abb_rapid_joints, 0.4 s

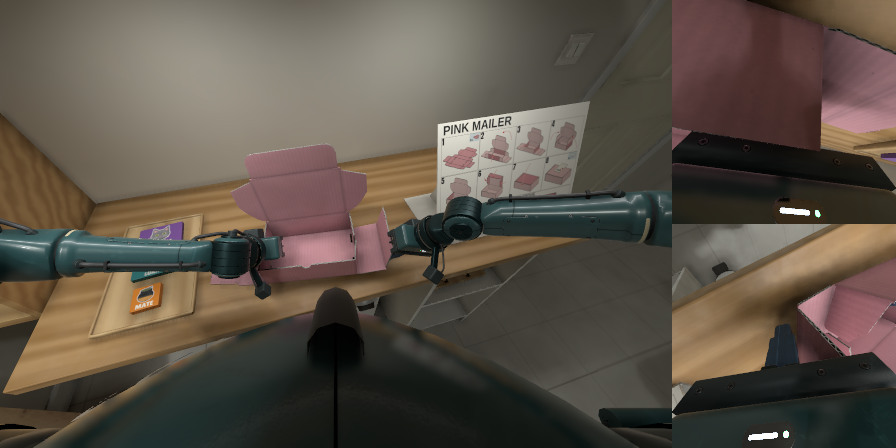R joints 82 50 -114 111 76 -34 55, 427 -124 32, 19 47 -86, -20 88 44, 0. L joints 68 47 -107 117 17 -63 102, 463 166 19, 64 -6 -77, -6 99 -12, 2. Torso joints 468. Base. Head 0 50. Camera 104 -1 532, 65 0 -76, 0 -100 0
T_ROB_R: MoveAbsJ [82.4,50.3,-114.3,110.6,76.0,-33.6,54.9], vmax, fine, tool0;
T_ROB_R: g_MoveTo 0.0;
T_ROB_L: MoveAbsJ [67.9,47.5,-106.5,116.9,17.1,-62.9,101.7], vmax, fine, tool0;
T_ROB_L: g_MoveTo 2.2;
Set_torso [468.5];
Set_base [0.0,0.0,0.0];
Set_head [0.0,49.9];

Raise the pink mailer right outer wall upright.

T_ROB_R: MoveAbsJ [83.9,50.4,-114.2,110.8,81.9,-31.6,51.2], vmax, fine, tool0;
T_ROB_R: g_MoveTo 0.2;
T_ROB_L: MoveAbsJ [67.1,45.7,-107.4,115.1,16.4,-63.5,101.2], vmax, fine, tool0;
T_ROB_L: g_MoveTo 0.2;
Set_torso [466.9];
Set_head [0.1,49.8];
